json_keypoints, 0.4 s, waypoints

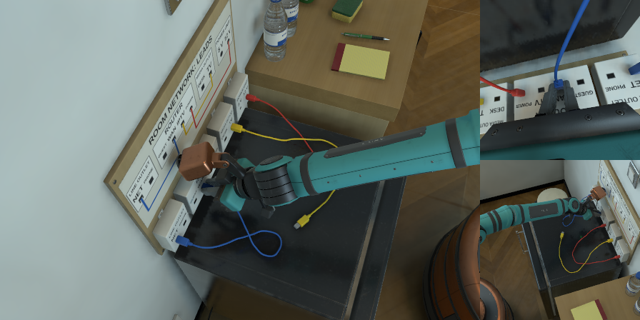R 995 143 95, 76 -8 -65, 10 99 0, 15. Camera 756 530 976, 19 -47 -86, -96 -27 -6
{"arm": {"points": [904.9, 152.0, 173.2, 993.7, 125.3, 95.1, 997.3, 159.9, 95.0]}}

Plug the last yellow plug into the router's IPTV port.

{"arm": {"points": [892.9, 151.3, 184.9, 980.1, 117.5, 105.4, 985.1, 168.9, 105.9]}}
